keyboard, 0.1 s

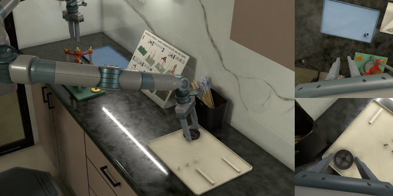R 226 1119 1529, 28 95 -13, -44 0 -90, 91. L -412 943 2203, 0 100 0, 79 0 -61, 31. Base. Camera 1140, 1 52 85, 100 -1 0

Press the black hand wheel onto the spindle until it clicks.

-
